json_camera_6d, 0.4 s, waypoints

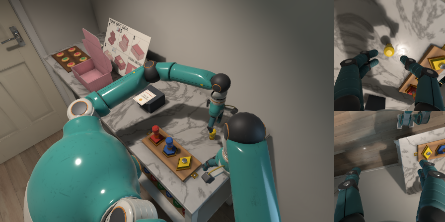R 158 200 575, 6 69 72, -52 -60 61, 126, tips 0 -75 146, 12 74 147, -12 74 147. L 208 61 955, 5 69 72, -49 65 -59, 48, tips 0 33 145, 12 -33 147, -12 -32 147. Base. Camera 1702, -6 -69 -72
{"right": {"position": [0.158, 0.200, 0.575], "rotation": [-0.853, 0.408, -0.326, -0.519, -0.597, 0.612], "gripper": 0.126, "thumb": [0.000, -0.075, 0.146], "index": [0.012, 0.074, 0.147], "middle": [-0.012, 0.074, 0.147]}, "left": {"position": [0.208, 0.061, 0.955], "rotation": [0.872, 0.318, -0.372, -0.486, 0.646, -0.588], "gripper": 0.048, "thumb": [0.000, 0.033, 0.145], "index": [0.012, -0.033, 0.147], "middle": [-0.012, -0.032, 0.147]}, "base": [0.000, 0.000, 0.000]}

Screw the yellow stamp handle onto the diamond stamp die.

{"right": {"position": [0.158, 0.200, 0.575], "rotation": [-0.853, 0.407, -0.326, -0.519, -0.597, 0.612], "gripper": 0.126, "thumb": [0.000, -0.075, 0.146], "index": [0.012, 0.074, 0.147], "middle": [-0.012, 0.074, 0.147]}, "left": {"position": [0.210, 0.088, 0.983], "rotation": [0.871, 0.320, -0.373, -0.489, 0.645, -0.588], "gripper": 0.038, "thumb": [0.000, 0.027, 0.145], "index": [0.012, -0.028, 0.147], "middle": [-0.012, -0.027, 0.147]}, "base": [0.000, 0.000, 0.000]}
